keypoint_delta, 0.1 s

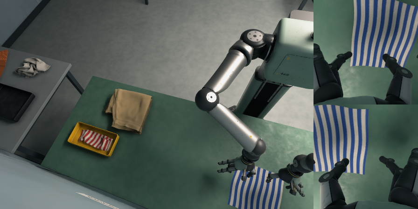R 324 1176 190, -7 97 -24, -97 -1 26, 76, tips 0 -52 145, 23 102 129, 0 42 146, -23 103 129. L 517 1178 132, -10 97 -24, -94 -1 34, 76, tips 0 52 145, 23 -103 129, 0 -42 147, -23 -100 131. Base. Camera 1280, -9 88 47, 100 10 0

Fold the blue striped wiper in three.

R509507511482499499518499488t500509500i500500500m500488500r500500500 L508508510517499489480498499t500491500i500500500m500512500r500498498 B500500500
